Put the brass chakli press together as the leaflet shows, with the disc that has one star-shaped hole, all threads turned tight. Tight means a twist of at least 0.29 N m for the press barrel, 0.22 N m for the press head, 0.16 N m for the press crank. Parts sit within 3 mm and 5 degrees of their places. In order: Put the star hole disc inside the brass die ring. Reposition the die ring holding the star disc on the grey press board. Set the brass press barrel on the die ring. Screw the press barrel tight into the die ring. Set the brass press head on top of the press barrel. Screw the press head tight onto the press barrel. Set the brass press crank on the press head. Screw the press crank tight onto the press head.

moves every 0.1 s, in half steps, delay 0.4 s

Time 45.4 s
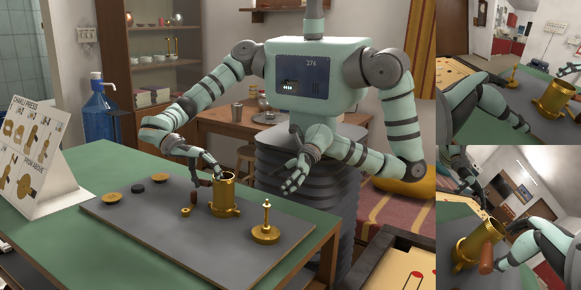C519 R492595464539587470570451448070t512499605i520581606m505581606e468574560 L538602469416552484482500598081t513510603i520411604m505411605e641604499

R578498502
R578498482t502500500
R571496464
R557496449
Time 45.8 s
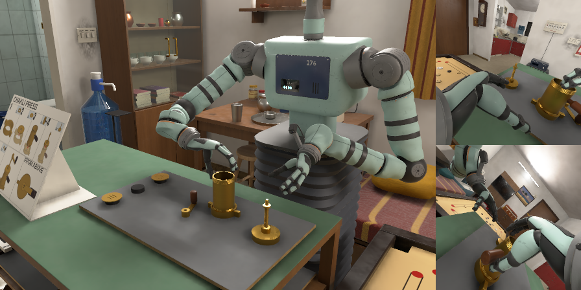C519 R505596475539587470570451448071t512498605i520581606m505581606e468578569 L538602469416552484482500598081t513510603i520411604m505411605e641605499

R545496437t501501500
R527496431
R508496426t500502500
R486496426t499503500
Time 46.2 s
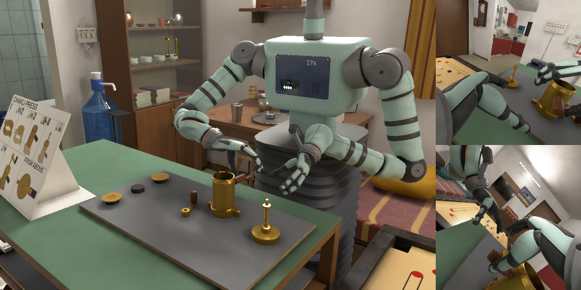C519 R521596469540587471570451449072t513496604i520581606m505581606e473580560 L538602469416552484482500598081t513510603i520411604m505411605e641605499

R466498431
R451498443
R439496457t498501500
R429496476
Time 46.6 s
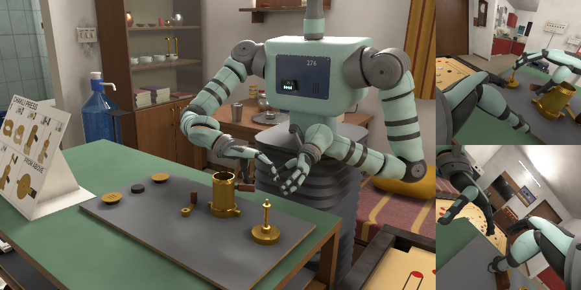C519 R525596453540587471570450449071t514497604i520581606m505581606e479576545 L538602469416552484482500598081t513510603i520411604m505411605e641605499

R422496492
R424496512t498499500
R429498530
R437498547t499498500
